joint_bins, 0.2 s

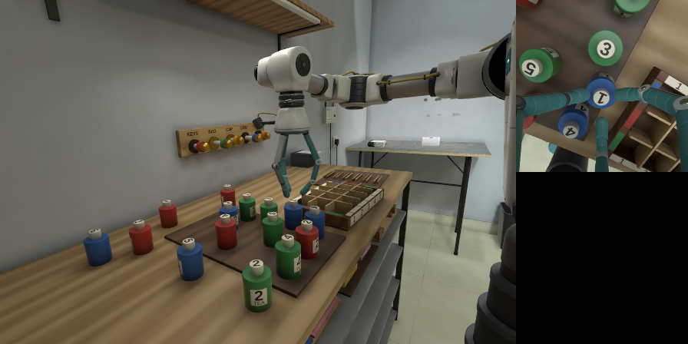R joints 93 13 -82 96 -92 98 -7, 448 93 105, 0 0 -100, 0 -100 0, 34, tips 0 -23 199, 20 12 199, -21 12 199. Torso joints 277. Base. Camera 104 604 303, 65 -72 -23, -75 -66 -5

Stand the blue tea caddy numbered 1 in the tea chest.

126 128 127 128 126 127 128 50 128 128 128 128 128 128 128 128 128 128 128 128 128
